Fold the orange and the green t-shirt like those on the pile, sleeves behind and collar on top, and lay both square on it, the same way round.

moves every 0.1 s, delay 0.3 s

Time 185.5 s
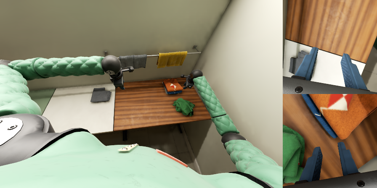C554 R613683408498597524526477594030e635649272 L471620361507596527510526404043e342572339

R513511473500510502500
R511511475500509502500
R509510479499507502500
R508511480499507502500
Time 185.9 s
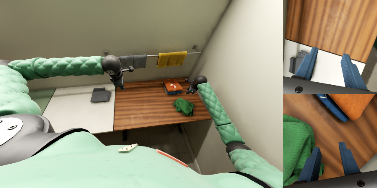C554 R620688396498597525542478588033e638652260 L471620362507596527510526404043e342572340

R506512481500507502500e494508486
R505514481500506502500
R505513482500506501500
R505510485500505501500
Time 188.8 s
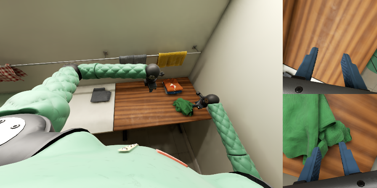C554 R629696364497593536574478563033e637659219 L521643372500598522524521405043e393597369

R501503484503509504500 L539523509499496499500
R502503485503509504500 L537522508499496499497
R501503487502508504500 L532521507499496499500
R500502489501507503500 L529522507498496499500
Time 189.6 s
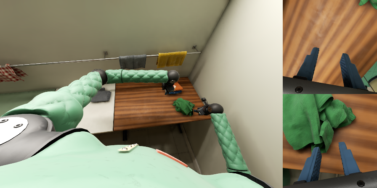C554 R630699352496590543589484542033e627663203 L555664380498599516536516408040e428611372

L526532506497496496500
L527534505497495495500
L525533506497495495500
L525534506497495495497
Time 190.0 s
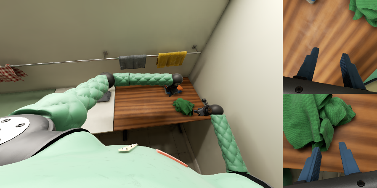C554 R630700351496590544591485540033e626664201 L567677383500599512541511410040e439616370

L524533506497496495500
L522532505497496495500e526513489
L519529504497496495500
L517526504497496496500
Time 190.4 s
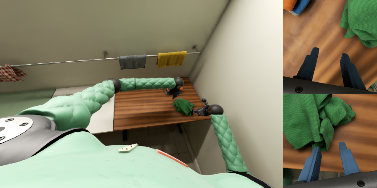C554 R630700351496590544591485540033e625664201 L578693386505600507549504413038e449625364

L514522503498497496500
L512517502499498497500
L507511502499498498500
L504506501499499498500
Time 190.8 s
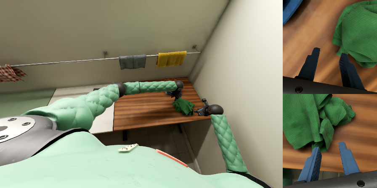C554 R630700351496590544590485540033e625664201 L587706388511599502554496416037e458630359

L501503500
hold
hold
hold
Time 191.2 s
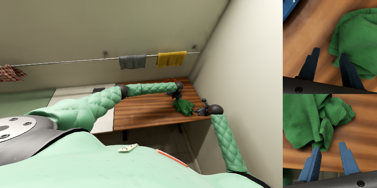C554 R630700351496590544590485540033e625664201 L590711389513599501555493417037e462633357

hold
L498498500
R498498500 L497498500
R497498500 L497498500
hold
L498498499
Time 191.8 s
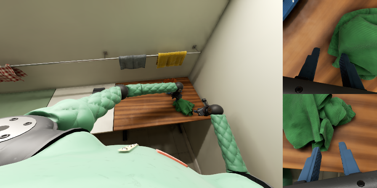C554 R630700352496590544590485540033e625664202 L590711389514599501555493417037e462633356

hold
hold
R499499498501501501500
R499500497503502502500 L500499499500500500497
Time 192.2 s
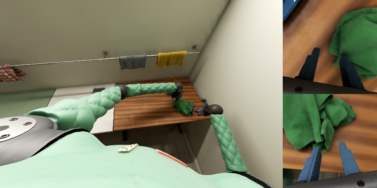C554 R630700352496590544590485540033e625664202 L589711389514599501555493417037e461633357

R499502495505504503500 L500500499
R499504493507505504496 L500501499500500500495
R499506492509507506500 L500501499
R500507492509508506494 L500501499
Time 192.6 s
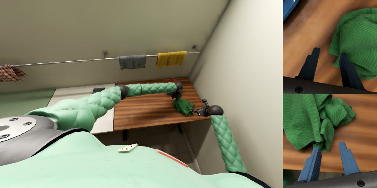C554 R630700351495588547592485537033e624664200 L590711389514599501555493417033e461633356

R499508492510508506500 L501502499
R499509493511508506500 L501503500500500500497
R499509494510507506500e475508489 L501503500
R500508496508505505496e480506494 L501503499
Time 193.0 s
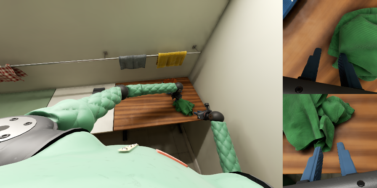C554 R630703348494581558596489526027e616666192 L590712389513599501555493417032e462633356

R500508499507504504500 L501503499
R498509501506504504500 L500503499
R498510503506503504500 L500505499
R499509506505503503500 L500505498501500500497
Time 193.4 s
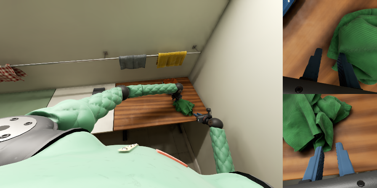C554 R630708346493572569599495516023e605669185 L591715389513599501555493417029e464634356

R499508507504502502500 L500504498
R498508507503501502497 L500505499
R498507507502501501500 L500505499
R497505508 L499504499
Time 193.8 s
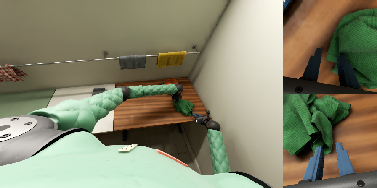C554 R630713349493566575599499511023e600671185 L592717389513599502555494417029e465634355

R497504508 L498504499
R498504509 L498504499
R498503508 L499503499
R499502505 L499503499
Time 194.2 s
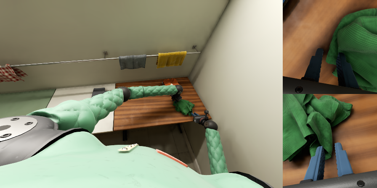C554 R629716352492564577600500510020e599672188 L592720389513599502555494417026e466635354

R499500502 L499503499500500500500
hold
hold
R499498500500500500496 L499503498500500500495
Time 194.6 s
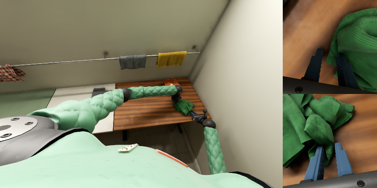C554 R629718355492564577600500510020e599673191 L592720389514599501555493417026e467636353

R498498500500500500491 L500503497501500500490
L500503497
R498498499500500500497 L500502497501500501495
R497498499 L501502496
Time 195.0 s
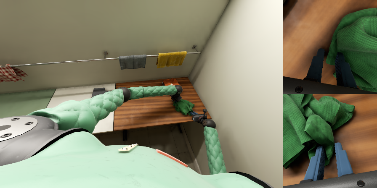C554 R629718355492564577600500510019e599673192 L592721389514599500555492417016e467636353

R497498499500500500497 L501502496500500500497e508498500
L501502496
R498498499 L500502497500499500495
L500502496
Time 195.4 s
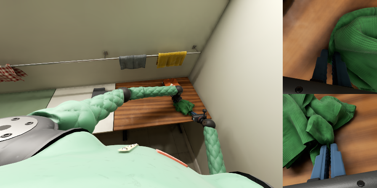C554 R629718355492564576600500510002e599673192 L593721388514599501555493417005e467636353

L500502496
hold
hold
hold
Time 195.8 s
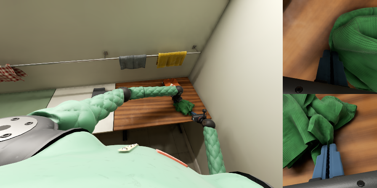C554 R628718355492564576600500510002e598673191 L593721387514599501556493417003e467636353

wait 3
R499497499500500499500 L499500498
R499494498 L498497498501501501500
R500490497499499499500 L497492499
R500487496 L496486500501500500500
R500484496499499499500e503499503 L495482501501500500500
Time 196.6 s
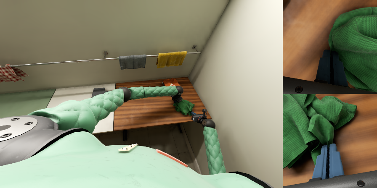C554 R628718355493564576600500510002e598673191 L594721387514599501556493417003e467636353

R500482496499499499500 L495480500502500500500
R499481497499499499500 L495479500
R499481498499499498500 L495479500501500500500
R499481499498499498500 L495479500501500500500
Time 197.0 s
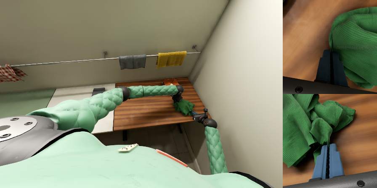C554 R628713354492565576599499511002e599673190 L592716387514599503555495417003e464634355

R499479500498499498500 L493478500502500500500
R499478500498498498500 L492476500502501500500
R498476500497498498500 L492475499e495490509
R498475500497498498500 L491474499501501501500
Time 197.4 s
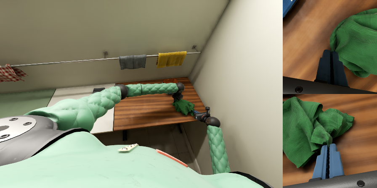C554 R629705353493567574599497512002e601672190 L591708387514599505555496417003e461632357

R498473501497498498500e513499513 L490472500502502501500
R498473502497497497500e513499514 L490472499502502500500
R498472502497497497500 L489472499502502500500
R498472501497497497500 L488471499502502501500
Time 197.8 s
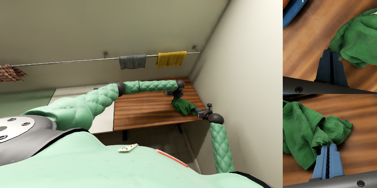C554 R628696353493570571599495515002e606670191 L587698387513599507554499416003e456628361

R498472502497498497500 L488472498502502501500
R498473502497497497500 L488473498502502500500
R498475502497497497500 L488474498502502500500
R497474502498497498500 L487474498502502501500
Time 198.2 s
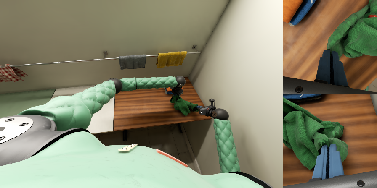C554 R628684354493574567598491520002e612669194 L583686387513599510552502414002e451624365

R496474503498497497500e514496519 L485473498502502501500e491486509
R494473504497496497500e514496521 L484473496502503501500
R493471505497496497500 L482471496503503501500
R492471505497496496500 L480471496503503501500
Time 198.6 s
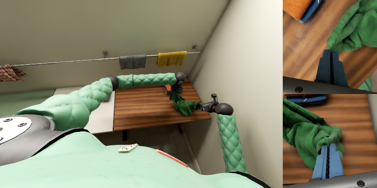C554 R628674355494577564596488524002e619666199 L578675387513598513549505413002e445620368

R492471505498495496500 L479470496503503501500
R492472506498495497500 L480471496503503501500
R491471506498495496500 L480470496504504501500
R491473506498495496500e513494529 L480473496503504501500
